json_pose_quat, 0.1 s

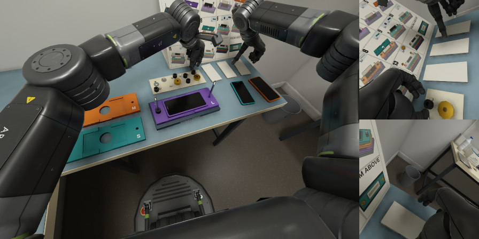R 642 -453 40, 0 -1 -100, 2 -100 1, 96, tips 15 -11 123, 23 101 126, 6 100 125, -10 40 66, -21 39 59. L 629 -193 51, -1 0 -100, -75 66 1, 28, tips 15 -25 124, 24 -68 126, 6 -68 126, -10 -40 66, -22 -39 59. Base. Camera 180 -19 401, 47 -13 -87, -20 -98 4
{"right": {"position": [0.642, -0.453, 0.040], "rotation": [0.003, 1.000, 0.011, 0.000], "gripper": 0.096, "thumb": [0.015, -0.011, 0.123], "index": [0.023, 0.101, 0.126], "middle": [0.006, 0.100, 0.125], "ring": [-0.010, 0.040, 0.066], "little": [-0.021, 0.039, 0.059]}, "left": {"position": [0.629, -0.193, 0.051], "rotation": [0.003, 0.412, -0.911, -0.002], "gripper": 0.028, "thumb": [0.015, -0.025, 0.124], "index": [0.024, -0.068, 0.126], "middle": [0.006, -0.068, 0.126], "ring": [-0.010, -0.040, 0.066], "little": [-0.022, -0.039, 0.059]}, "base": [0.000, 0.000, 0.000]}

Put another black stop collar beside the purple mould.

{"right": {"gripper": 0.073, "thumb": [0.015, 0.003, 0.124], "index": [0.023, 0.089, 0.125], "middle": [0.006, 0.088, 0.125], "ring": [-0.010, 0.041, 0.066]}, "left": {"position": [0.630, -0.193, 0.032], "thumb": [0.015, -0.026, 0.124], "little": [-0.021, -0.039, 0.059]}}
